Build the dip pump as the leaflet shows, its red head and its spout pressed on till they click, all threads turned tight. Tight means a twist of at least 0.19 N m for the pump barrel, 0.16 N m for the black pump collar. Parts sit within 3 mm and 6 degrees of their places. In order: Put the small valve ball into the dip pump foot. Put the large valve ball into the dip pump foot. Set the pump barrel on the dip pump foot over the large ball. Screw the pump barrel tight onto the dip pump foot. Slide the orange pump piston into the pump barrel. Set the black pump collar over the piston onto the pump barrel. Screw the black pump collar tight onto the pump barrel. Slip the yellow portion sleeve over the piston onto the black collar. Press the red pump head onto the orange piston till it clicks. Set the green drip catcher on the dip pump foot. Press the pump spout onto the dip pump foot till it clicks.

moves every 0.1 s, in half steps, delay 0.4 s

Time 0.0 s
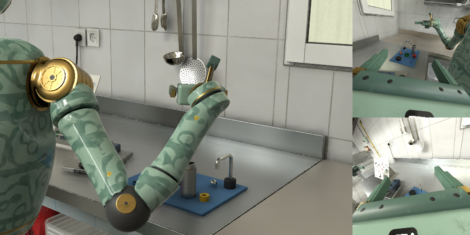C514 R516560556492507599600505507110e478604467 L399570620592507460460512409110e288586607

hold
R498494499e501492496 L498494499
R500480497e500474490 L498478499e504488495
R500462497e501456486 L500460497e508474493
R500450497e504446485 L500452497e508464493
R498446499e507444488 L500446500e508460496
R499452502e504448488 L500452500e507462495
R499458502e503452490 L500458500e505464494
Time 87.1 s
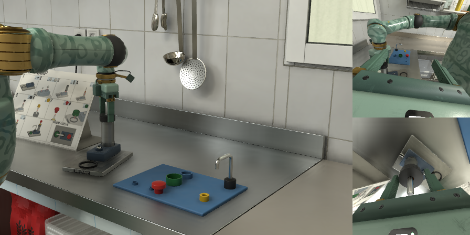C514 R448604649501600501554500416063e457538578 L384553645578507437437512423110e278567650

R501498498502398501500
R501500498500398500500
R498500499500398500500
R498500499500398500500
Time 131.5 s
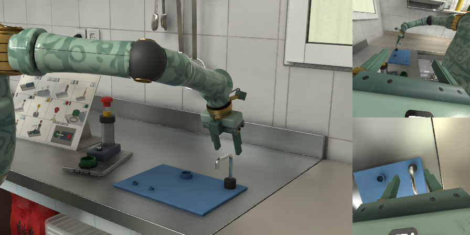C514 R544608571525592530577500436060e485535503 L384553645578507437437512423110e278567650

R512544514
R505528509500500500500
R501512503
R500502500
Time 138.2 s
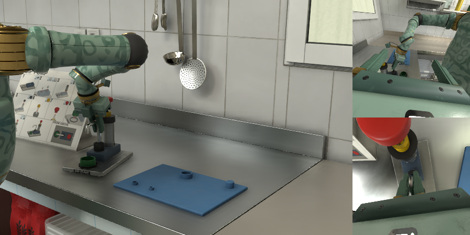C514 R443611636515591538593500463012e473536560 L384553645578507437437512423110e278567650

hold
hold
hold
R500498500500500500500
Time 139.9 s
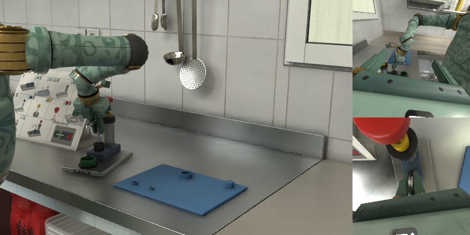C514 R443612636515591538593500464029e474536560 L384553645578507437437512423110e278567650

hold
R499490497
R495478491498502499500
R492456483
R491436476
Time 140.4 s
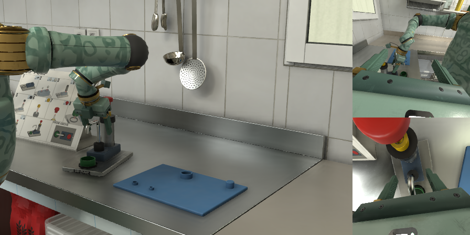C514 R443612635515591538593500464070e474536560 L384553645578507437437512423110e278567650

R490422472
R489416469
R489422469
R491434475
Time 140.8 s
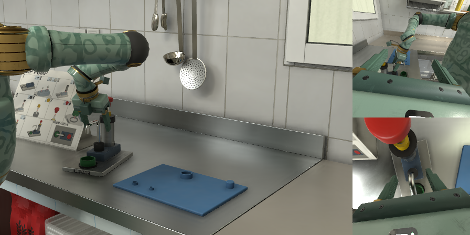C514 R442607634515591537593500463070e474533559 L384553645578507437437512423110e278567650

R493454482
R496470489
R498484495
hold
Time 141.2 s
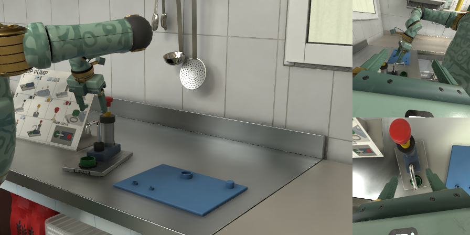C514 R439590628515591538593500463070e477523554 L384553645578507437437512423110e278567650

hold
hold
hold
hold
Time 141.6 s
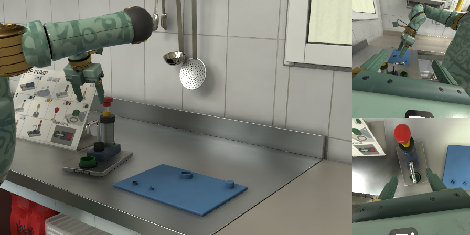C514 R438582625515591537593500463070e477518552 L384553645578507437437512423110e278567650

hold
hold
hold
hold
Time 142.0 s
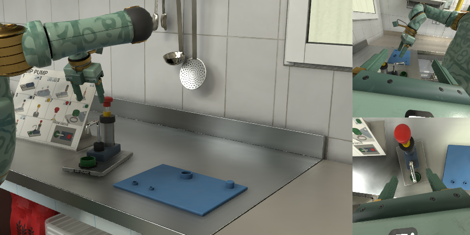C514 R438582625515592537593500463070e477518552 L384553645578507437437512423110e278567650

hold
hold
hold
hold
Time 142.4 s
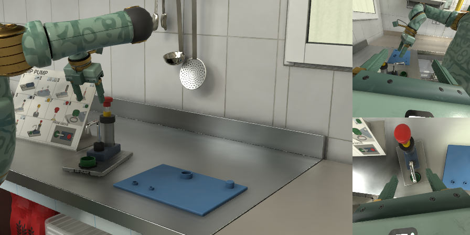C514 R438582625515592537593500463070e477518552 L384553645578507437437512423110e278567650

done
